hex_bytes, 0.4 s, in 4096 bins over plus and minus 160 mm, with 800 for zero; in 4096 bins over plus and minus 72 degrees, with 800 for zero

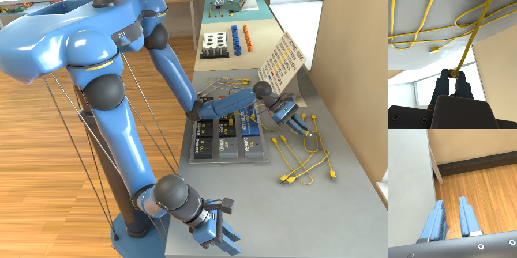R 40 639 368, 60 80 -11, -9 -7 -99, 25. L 367 681 850, 65 59 -48, 73 -34 59, 15. Base. Camera 807, -6 60 80, 100 9 0

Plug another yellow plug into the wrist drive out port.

800800800800800800BCA72471D8928337EB82AFFE800800840
